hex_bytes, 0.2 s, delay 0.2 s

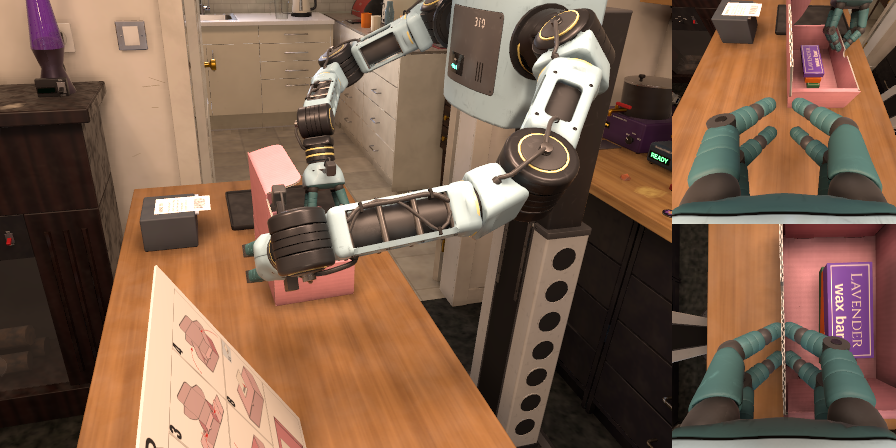R -9 514 997, 13 88 -45, -96 0 -27, 0, tips 18 -7 130, 19 5 130, -19 6 130, -19 -6 130. L -84 423 705, -22 59 78, 96 0 27, 16, tips 18 16 131, 19 -16 131, -19 -16 131, -19 15 131. Base. Camera 570, 1 45 89, 100 -1 0

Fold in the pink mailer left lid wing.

800800800800800800FFF80080080080080080080080080080080080081B83F822800800800F528007B48008008418018008418018007D680E800800800
